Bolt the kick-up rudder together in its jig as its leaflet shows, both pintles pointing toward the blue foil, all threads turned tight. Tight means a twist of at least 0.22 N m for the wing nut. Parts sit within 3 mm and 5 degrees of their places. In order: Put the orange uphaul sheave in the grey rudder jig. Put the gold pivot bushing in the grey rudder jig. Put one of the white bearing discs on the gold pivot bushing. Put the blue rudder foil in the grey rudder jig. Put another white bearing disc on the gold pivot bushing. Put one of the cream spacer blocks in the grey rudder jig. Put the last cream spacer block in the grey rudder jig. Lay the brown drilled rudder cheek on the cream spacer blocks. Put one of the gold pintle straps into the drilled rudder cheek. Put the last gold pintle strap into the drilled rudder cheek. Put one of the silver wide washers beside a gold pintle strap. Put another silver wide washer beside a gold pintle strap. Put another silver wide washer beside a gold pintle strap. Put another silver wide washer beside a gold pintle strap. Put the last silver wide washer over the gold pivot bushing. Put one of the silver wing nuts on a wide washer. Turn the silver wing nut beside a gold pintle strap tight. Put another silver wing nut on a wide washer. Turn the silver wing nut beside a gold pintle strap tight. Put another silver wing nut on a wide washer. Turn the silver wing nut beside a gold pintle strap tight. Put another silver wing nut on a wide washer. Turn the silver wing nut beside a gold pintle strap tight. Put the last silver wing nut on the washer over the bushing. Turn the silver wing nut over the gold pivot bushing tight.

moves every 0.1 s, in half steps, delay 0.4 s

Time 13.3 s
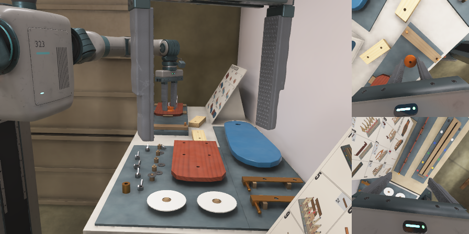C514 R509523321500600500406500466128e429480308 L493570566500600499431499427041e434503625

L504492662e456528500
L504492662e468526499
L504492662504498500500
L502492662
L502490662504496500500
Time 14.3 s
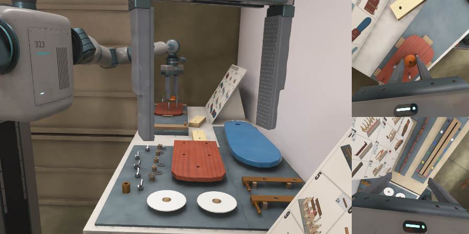C514 R510523321500600500406500466128e429480308 L495569626499600499433499426041e411517627

L502492558
L501492532
hold
hold
hold
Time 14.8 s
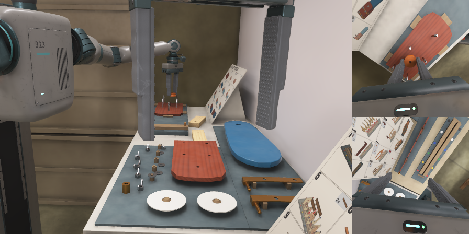C514 R510523321500600500406500466128e429480308 L495568650499600499433499425041e414515628

hold
hold
hold
L498496496
hold
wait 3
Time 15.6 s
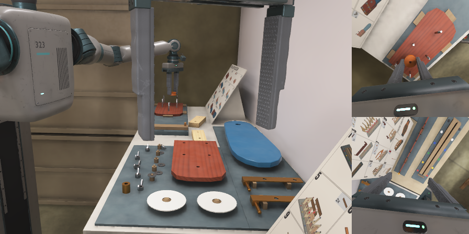C514 R510523321500600500406500466128e429480308 L495568653500600500433500425041e415514628

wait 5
L486502507
L473510517
L473528517
L480544513
L490550506
L496548500
L498538498500500498500e494512498
